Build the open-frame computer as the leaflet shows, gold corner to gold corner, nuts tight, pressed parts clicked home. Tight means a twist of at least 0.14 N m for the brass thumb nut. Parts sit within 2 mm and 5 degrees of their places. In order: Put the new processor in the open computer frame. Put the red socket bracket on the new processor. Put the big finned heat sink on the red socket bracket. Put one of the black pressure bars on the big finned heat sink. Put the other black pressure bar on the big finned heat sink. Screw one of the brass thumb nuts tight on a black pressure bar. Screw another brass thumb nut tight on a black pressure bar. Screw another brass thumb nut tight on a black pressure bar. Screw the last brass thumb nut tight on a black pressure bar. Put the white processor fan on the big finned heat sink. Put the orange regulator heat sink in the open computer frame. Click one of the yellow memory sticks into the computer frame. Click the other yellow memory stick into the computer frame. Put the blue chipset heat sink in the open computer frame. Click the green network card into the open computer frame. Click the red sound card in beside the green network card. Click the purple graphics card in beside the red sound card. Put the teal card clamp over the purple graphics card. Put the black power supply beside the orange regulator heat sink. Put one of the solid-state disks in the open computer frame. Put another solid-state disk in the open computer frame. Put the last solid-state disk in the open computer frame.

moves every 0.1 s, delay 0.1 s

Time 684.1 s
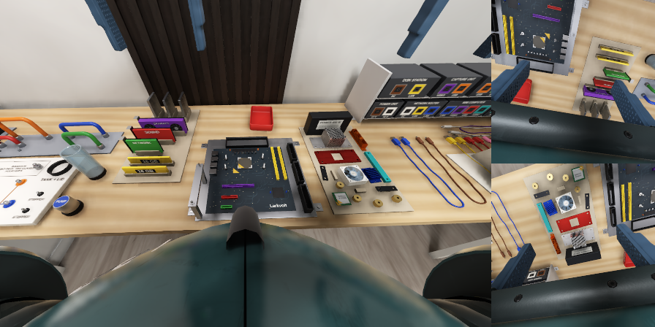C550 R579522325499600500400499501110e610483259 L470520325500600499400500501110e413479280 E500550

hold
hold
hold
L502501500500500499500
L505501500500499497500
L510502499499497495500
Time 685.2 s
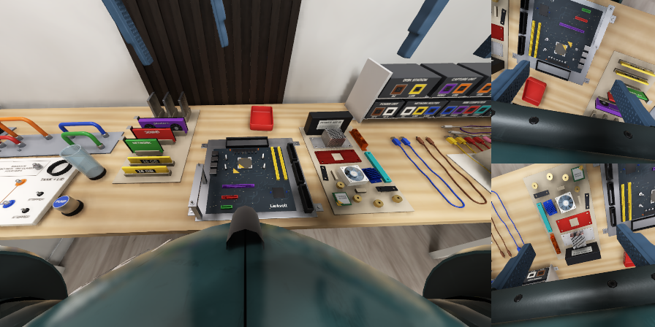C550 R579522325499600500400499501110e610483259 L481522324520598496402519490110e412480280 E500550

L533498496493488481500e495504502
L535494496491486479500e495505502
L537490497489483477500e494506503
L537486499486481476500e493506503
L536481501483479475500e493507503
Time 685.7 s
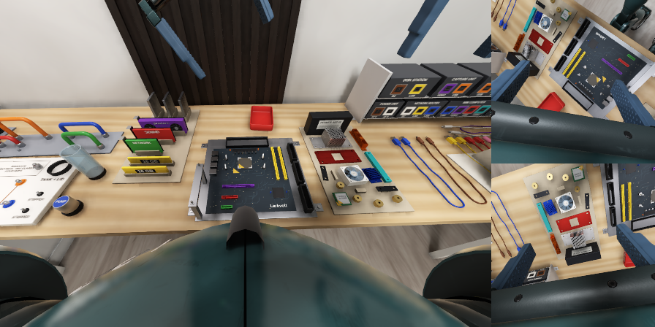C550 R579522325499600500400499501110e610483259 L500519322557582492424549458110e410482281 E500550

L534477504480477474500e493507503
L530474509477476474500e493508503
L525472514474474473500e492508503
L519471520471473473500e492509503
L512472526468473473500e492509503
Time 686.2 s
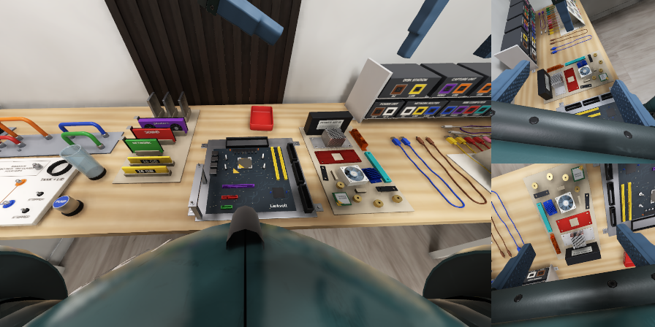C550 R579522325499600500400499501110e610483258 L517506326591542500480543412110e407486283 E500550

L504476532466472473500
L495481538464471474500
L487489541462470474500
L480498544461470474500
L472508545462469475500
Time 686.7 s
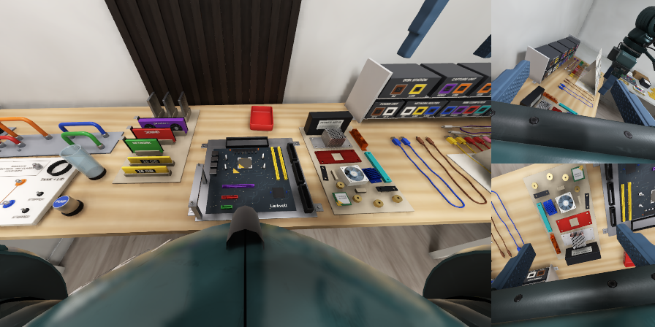C550 R579522325499600500400499501110e610483259 L516496346592507538538471412110e403491285 E500550

L464518544462468476500
L457526541464468478500e491512502
L450533538466467480500e490514503
L445538532468467483500e490515503
L441542525470467487500e490516503
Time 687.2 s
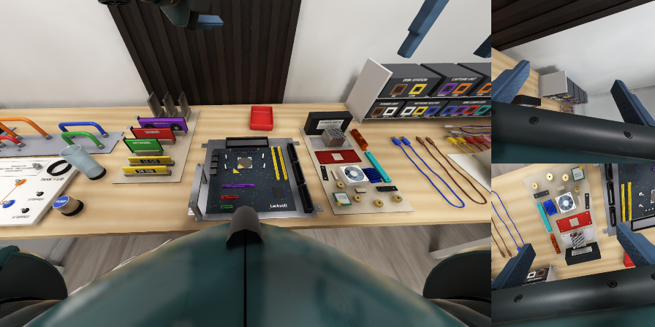C550 R579522325499600500400499501110e610483258 L493509369558517580546412485110e398497286 E500550

L439546517471469491500e490517502
L439547509472471494500e489518501
L439548501472473496500e489519501
L443547492473476499500e489518500
L447544484473480500500e489518498
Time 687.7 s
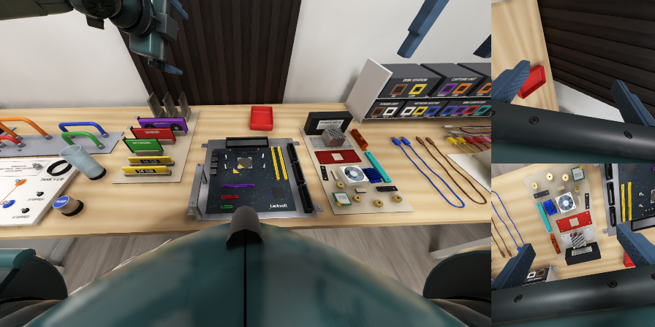C550 R579522325499600500400499501110e610483258 L460535375516558580522419554110e391507287 E500550

L452541478472484501500e490517497
L458537473473488501500e491517497
L465531470474491500500e491517497
L469526469476493500500e492514496
L474521470478495500500e493513496
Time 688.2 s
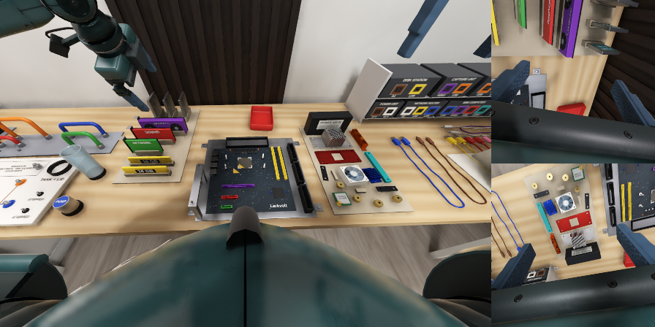C550 R579522325499600500400499501110e611483259 L436555361499590543504457590110e385517285 E500550

L479517471480496499500e494511496
L482513473482497499500e495511497
L486509476484499499500
L489506480487500498500
L491504483490500499500
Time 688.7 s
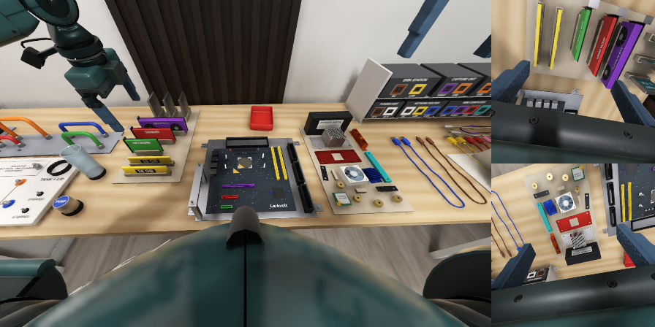C550 R579522325499600500400499501110e611483258 L425562346499600510499490600110e382523283 E500550

L494503488493500499500
L496502493495500499500
hold
L500500499
hold
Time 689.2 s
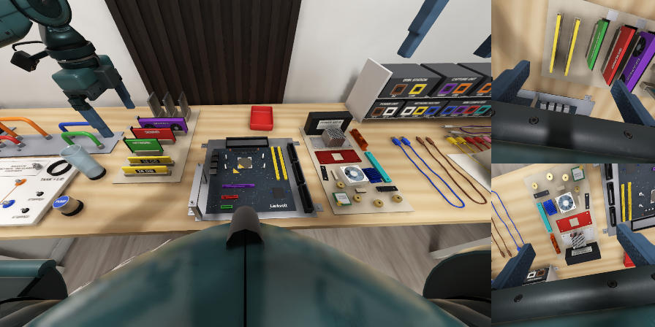C550 R579522325499600500400499501110e610483259 L423564341500600500499500600110e381524281 E500550

hold
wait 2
R503500499500501500500
R506500498501504500500
R510499496501506500500
R514499494501508500500
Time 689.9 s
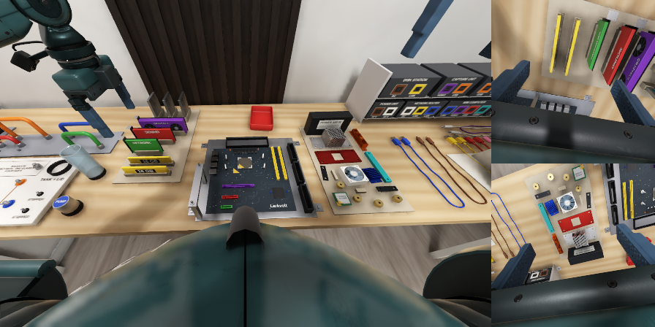C550 R581522324499600501400499505110e611483258 L423563341500600500499500600110e381524281 E500550

R518500493501511500500e506502486
R520500491501513501500e507502483
R522501489502514501500e510505481
R525503487502516501500e511508480
R526504485501518502500e512510479
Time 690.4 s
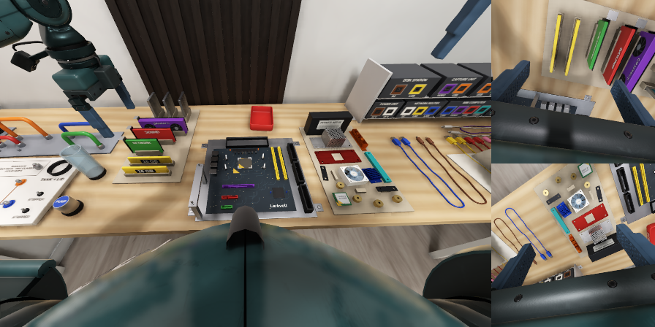C550 R591522319499600504404498528110e616485249 L423564341500600500499500600110e381524281 E500550

R526507484501519503500e513512478
R526510483501519504500e513515478
R524513483500520505500e514518478
R522515483499520505500e514521480 Le500503501
R519519483499520506500e514524481
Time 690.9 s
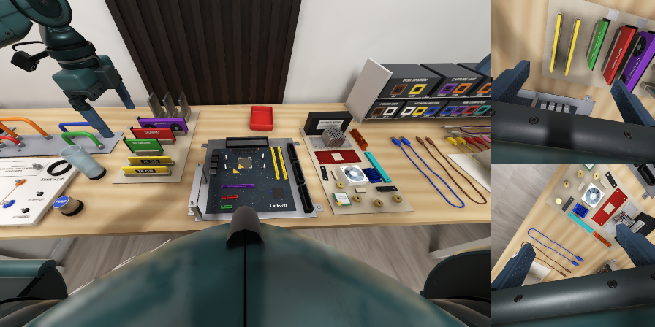C550 R605527310493600506422490561110e623494237 L423564341500600500499500600110e381524281 E500550

R514522485498520507500
R510524487497519507500
R505526489497517507500e513531490
R500527492497516508500e513535495
R495527495496514508500e511533499
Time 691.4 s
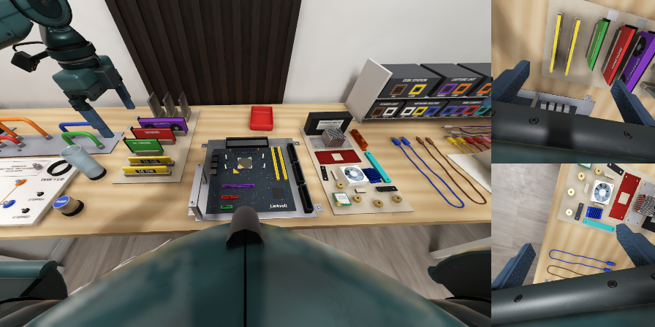C550 R611541302481598507450484585110e631509228 L423564341500600500499500600110e381525282 E500550

R490527498495513507500e509531504
R484525500494512506500e508530509
R480523503494510505500e507529513
R477521504495508504500e505525517
R475518505495507502500e504522519
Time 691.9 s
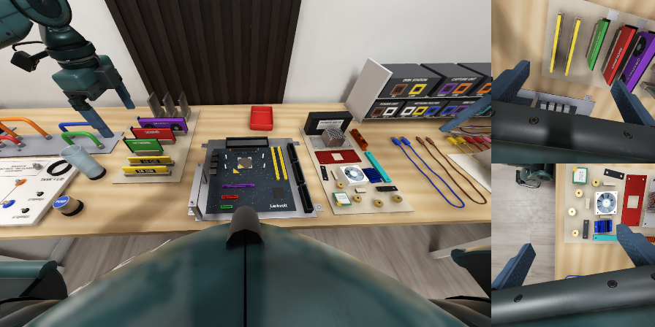C550 R603555302470595503473489596110e636526231 L423563341500600500499500600110e381525282 E500550

R473514506495506501500e503518522
R472512506496505500500e501515524
R472510506496504498500e499513525
R473507505497503497500e498508526 Le501498500
R475505504498503496500e497502524 Le501499500
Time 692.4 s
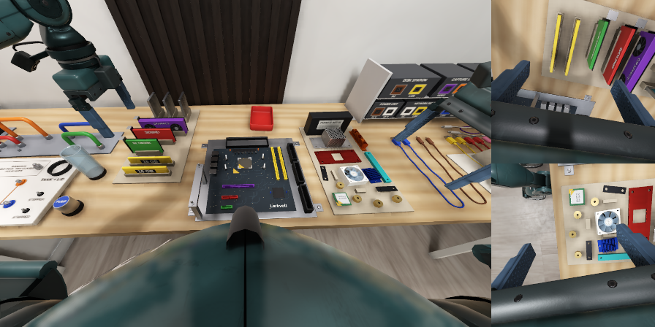C550 R588562306471596497482498598110e637536244 L423564341500600500499500600110e381525282 E500550

R477504503498503494500e496498523 Le500500499
R479503502499503494500e495497523
R482501501500503494500e495495519
R485501500500503493500e495491518 Le500500500
R487501500500503493500e495490516
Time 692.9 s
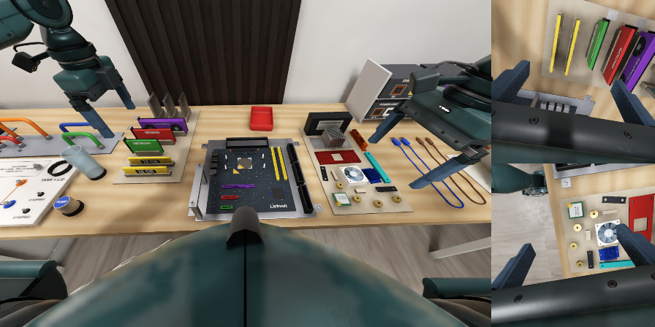C550 R576564307482598496488502599110e635536256 L423564341500600500499500600110e381525281 E500550

R489500500501503493500e494489515
R491499500501503493500e495491514
R493499500501502494500e496491511
R495500500501502495500e497491507
R496500500502502496500e497492505
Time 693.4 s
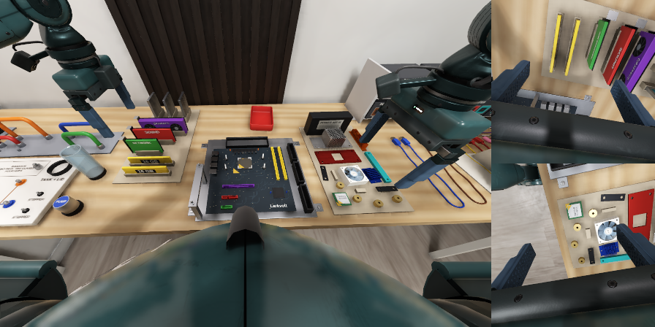C550 R571564307495600498493502600110e632530265 L423564341500600500499500600110e381525281 E500550

R497500500501502497500e498494504
R498500500501501498500
hold
hold
hold
R500508499500500500460
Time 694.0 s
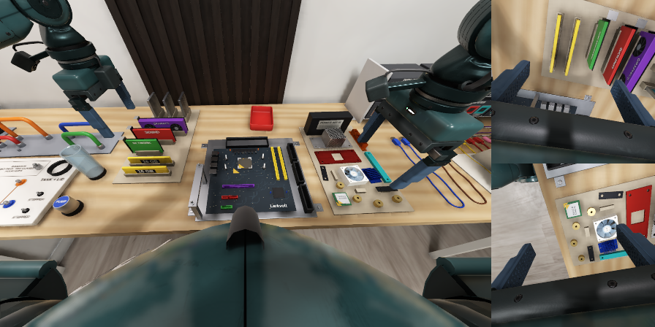C550 R570564307500600500496500600110e631527267 L423564341500600500499500600110e381525281 E500550

R500519499500500500460
R500529500500500500460
R500538500500500500460
R500545500500500500460
R500547500500500500467
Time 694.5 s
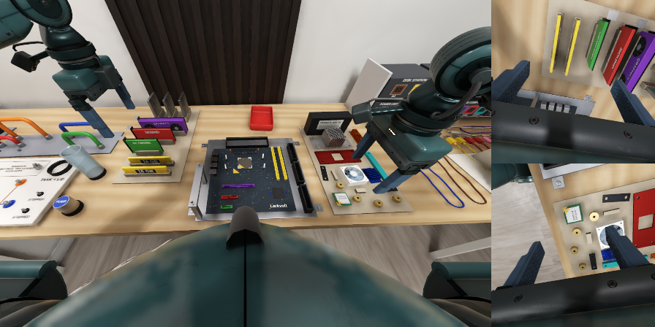C550 R570576307500600500496500600078e632531265 L423564341500600500499500600110e381525281 E500550

R500542500
R500534500
R500525500
R500517500
R500509500e500499500 Le500500500
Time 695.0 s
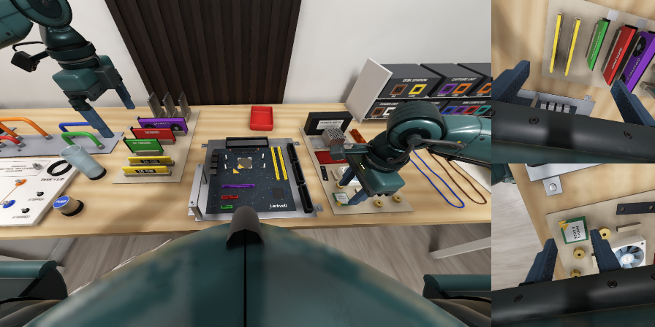C550 R570597307500600500496500600045e632537265 L423564341500600500499500600110e381525281 E500550

hold
hold
hold
R501505501499501500500
R503511502
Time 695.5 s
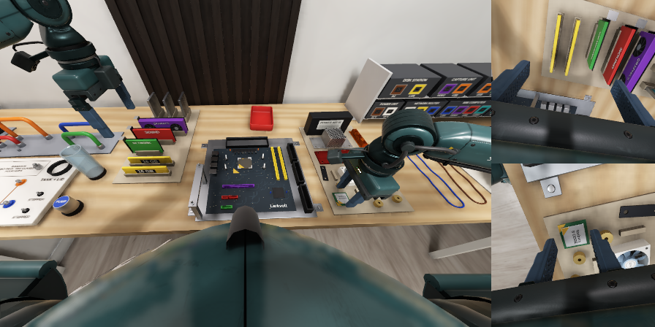C550 R570600307500600500496500600045e632537265 L423564341500600500499500600110e381525281 E500550

R502512501
R500510500
R500506500
R500503500
hold
